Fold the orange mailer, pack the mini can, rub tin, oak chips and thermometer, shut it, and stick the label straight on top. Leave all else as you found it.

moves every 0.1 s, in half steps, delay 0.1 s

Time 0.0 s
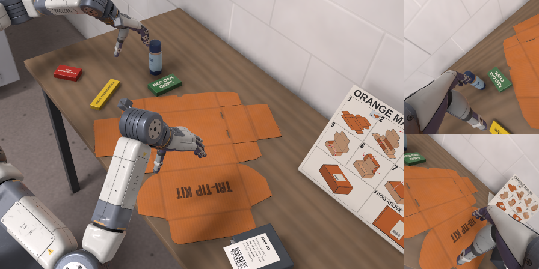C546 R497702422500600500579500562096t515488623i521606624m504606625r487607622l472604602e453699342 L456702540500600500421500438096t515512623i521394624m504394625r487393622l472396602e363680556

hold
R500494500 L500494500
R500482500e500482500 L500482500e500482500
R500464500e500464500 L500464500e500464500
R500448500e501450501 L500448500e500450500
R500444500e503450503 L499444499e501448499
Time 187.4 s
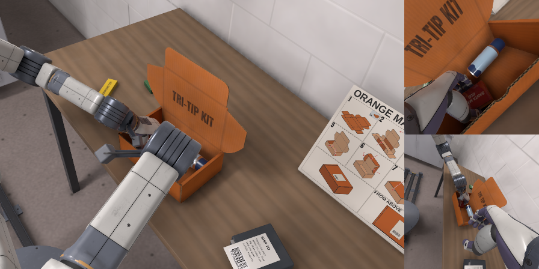C546 R490663379500600500493500600037t515521624i521573625m504573625r487574622l472576609e455620285 L478735457500600500417500444051t514488624i521423625m504423625r488423622l472426609e389689492

hold
Lt500494500i500503500m500502500r500501500
Lt501500500i500501500m500501500r500501500
Lt500502500i500498500m500498500r500498500l500498500
Lt500504500i500496500m500495500r500495500l500495500
Lt500509500i500488500m500488500r500487500l500487500
Lt500514499i500484500m500484500r500483500l500482498
Lt501509500
hold
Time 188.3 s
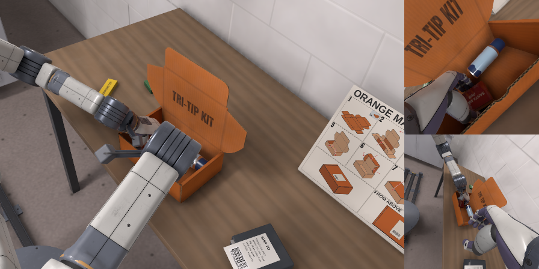C546 R490663379500600500493500600037t515521624i521573625m504573625r487574622l472576609e455620285 L478735457500600500417500443071t514498625i521412625m504412625r487411622l472413609e389689492

hold
Lt500499500l500499500
hold
Ll500498500
L500488500l500498499
L501468501
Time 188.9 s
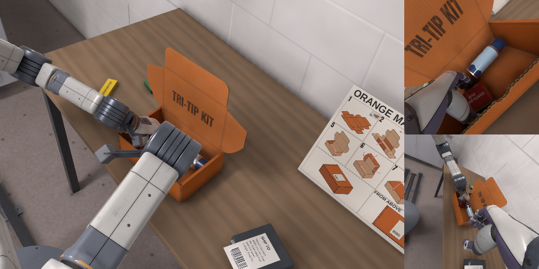C546 R490663379500600500493500600037t515521624i521573625m504573625r487574622l472576609e455620285 L478735457500600500417500443082t515502624i521405625m504405625r487404622l472405607e389689492

L503442503
L503422503
L499414507500502500500
L491416513503506500500e511472529
L476430527503514500500e491470546
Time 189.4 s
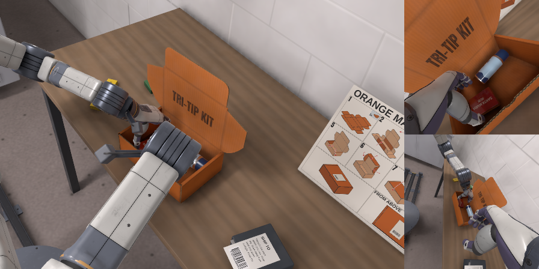C546 R490663379500600500493500600037t515521624i521573625m504573625r487574622l472576609e455620285 L478721458500600500417500444082t515502624i521405625m504405625r487404622l473405607e391686494

L456450541506522500500e462474562
L434472557508532500500e427478577
L418490566510538498500e399474586
L410498572511542497500
L407502575510544498500
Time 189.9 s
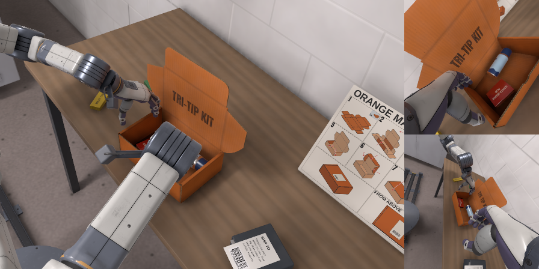C546 R490663379500600501493500600037t515521624i521573625m504573625r487574622l472576609e455620285 L466710469502600506408504462082t515502624i521405625m504405625r487404622l473405607e380679510

L408500576511544500500
L414500576510542498500
L423500578511544497500
L437500583511544497500
L459500592513544498500
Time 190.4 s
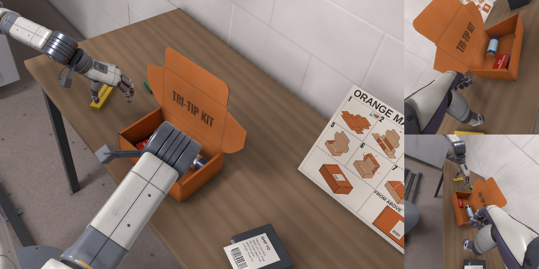C546 R490663379500600501493499600037t515521624i521573625m504573625r487574622l472576609e455620285 L445710487508599513400508498082t515502624i521405625m504405625r487404622l473405607e347666526

L480502599511544500500
L503504603510544498500
L523502605510544498500
L540506602511542497500
L555510594511544497500
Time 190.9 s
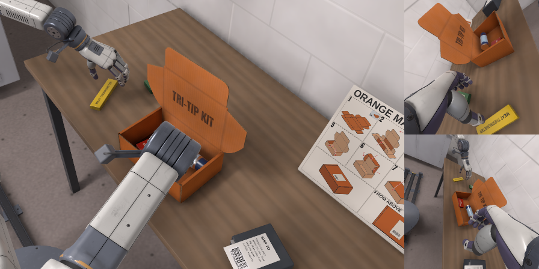C546 R490663379500600500493500600037t515521624i521573625m504573625r487574622l472576609e455620284 L441711511515597518407508535082t515502624i521405625m504405625r487404622l473405607e334649532

L570518578511544497500
L583522566513546498500
L594528554513544498500e607534490
L600530548513544498500e619534479
L598532544511542497500e629532469
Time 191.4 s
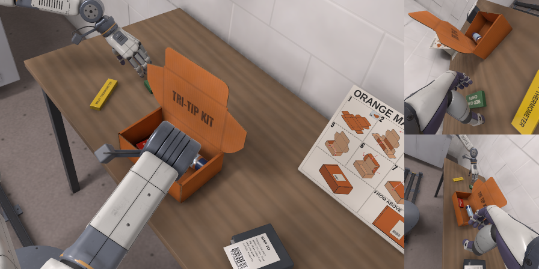C546 R490663379501600500493500600037t515521624i521573625m504573625r487574622l472576609e455620285 L459715530524595520426505567082t515502624i521405625m504405625r487404622l473405607e352653532

L592528541511540497500e631524460
L578528536511534497500e626514455
L549516523508522497500
L519508509
hold
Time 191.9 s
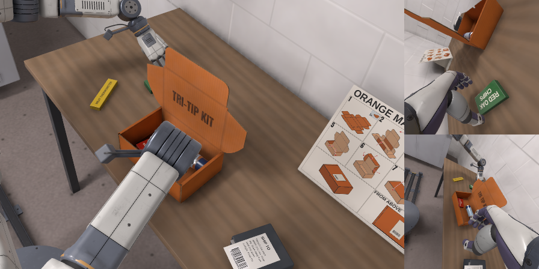C546 R491663379500600500493500600037t515521624i521573625m504573625r487574622l472576609e455620285 L480721538533593518450501587082t515502624i521405625m504405625r487404622l473405607e382658523

hold
hold
hold
hold
L501502501
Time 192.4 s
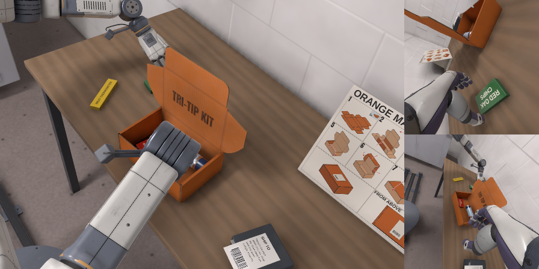C546 R490663379500600500493500600037t515521624i521573625m504573625r487574622l472576609e455620285 L480721539533593519450500587082t515502624i521405625m504405625r487404622l473405607e382658523

hold
hold
L500500500
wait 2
L499524499
L499548499
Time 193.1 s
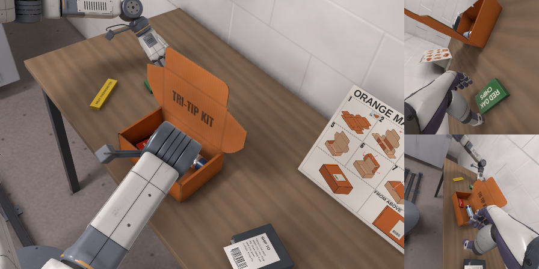C546 R490663379500600500493500600037t515521624i521573625m504573625r487574622l472576609e455620284 L480721539533593519450500587082t515502624i521405625m504405625r487404622l473405607e382658523

L500564497
L501558499
L501548499
L500536500
L499522499
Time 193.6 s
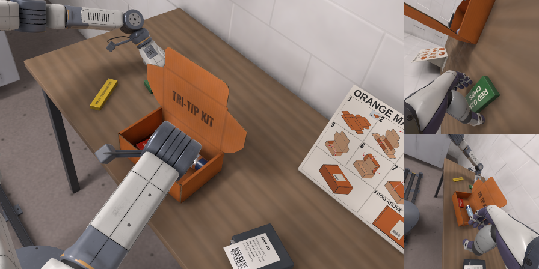C546 R490663379500600500493500600037t515521624i521573625m504573625r487574622l472576609e455620285 L480734539533593519450500587082t515502624i521405625m504405625r487404622l473405607e387663518

hold
hold
hold
Lt500488500i501513500m500512500r500512500l500512502
hold
Lt500489500i501513500m500512500r500511500
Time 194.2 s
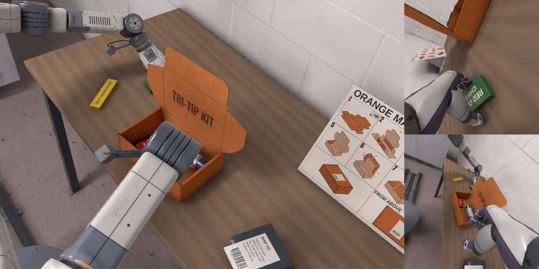C546 R490663379500600500493500600037t515521624i521573625m504573625r487574622l472576609e455620285 L480736539533592519450500587078t515500625i520406625m504407625r487406622l473407608e388664516

Lt500490500i500513500m500512500r500512500l500505500
Lt500490500i500511500m500510500r500511500l500505500
Lt500502500i500505500m500499500r500505500
Lt500497500i500499500m501499500
Lt500492499i500501500m501500499r500501500
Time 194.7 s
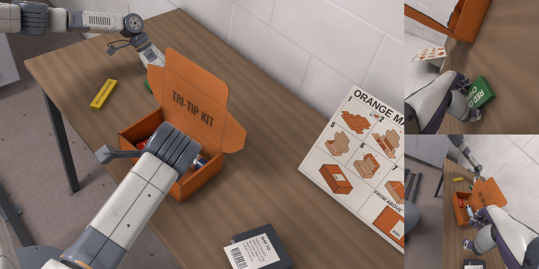C546 R490663379500600500493500600037t515521624i521573625m504573625r487574622l472576609e455620284 L480736538533592519450500587054t515490625i521421625m503421626r487423622l473421609e388664517

Lt500486499i500503500m500503499r500501500
Lt500488499i500505500
Lt500487499i500507500m500505500l500502500
Lt500488499
hold
L501504501i500507499m500505499
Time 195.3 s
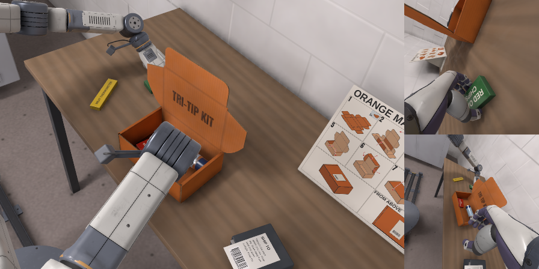C546 R490663379501600500493500600037t515521624i521573625m504573625r487574622l472576609e455620285 L480736539533592519450500587053t515488625i521420626m504420626r487422622l473424609e388664517

hold
hold
L501470501
L500438500
L494418492500494500500e447464546
L479428475500488500500
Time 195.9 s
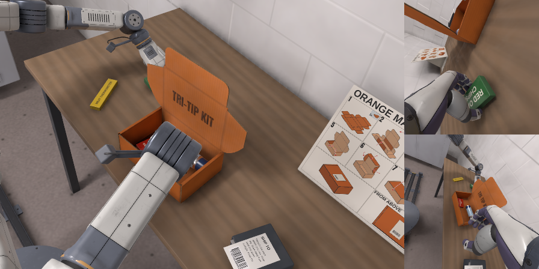C546 R491663379500600500493500600037t515521624i521573625m504573625r487574622l472576609e455620285 L480731539533592519450500587053t516488625i521420625m504420626r487423622l473424609e385663519

L460448455500476500500
L447464440500468500500
L437478426499462501500
L434478418497458500500
L433480414497456500500
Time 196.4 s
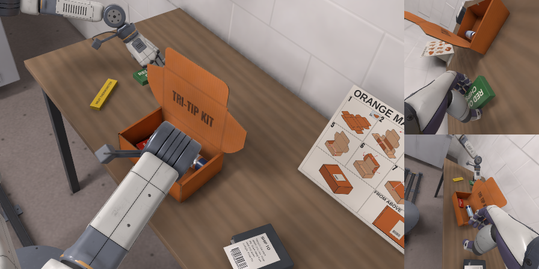C546 R490663379500600500493500600037t515521624i521573625m504573625r487574622l472576609e455620285 L470719529528592526433499575053t516488625i521420625m504420626r487423622l473424609e364655530

L431480412499458499500
L433480414499458499500t499488498m500504499r500502499
L430480414499454499500
L438480416499452499500
L454482417500450500500
